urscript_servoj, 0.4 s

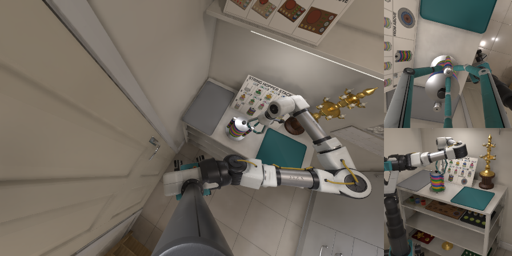R joints 58 115 -56 121 -77 86 66, 263 -476 197, 0 0 -100, -55 83 0, 32, tips 0 -22 199, 19 12 199, -19 11 200. Torso joints 386. Base. Camera 43 -20 1024, 33 -5 -94, -17 -99 -1
servoj([1.0146, 2.0149, -0.9728, 2.1142, -1.3428, 1.5059, 1.1516])
rq_move(209)
set_thumb([0.000, -0.022, 0.199])
set_index([0.019, 0.012, 0.199])
set_middle([-0.019, 0.011, 0.200])
set_torso([0.386])
set_base([0.000, 0.000, 0.0000])

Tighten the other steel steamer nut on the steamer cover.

servoj([1.0152, 2.0143, -0.9736, 2.1104, -1.3399, 1.5060, 1.1431])
rq_move(247)
set_thumb([0.000, -0.009, 0.196])
set_index([0.001, 0.001, 0.194])
set_middle([0.000, 0.000, 0.193])
set_base([0.000, 0.000, 0.0001])
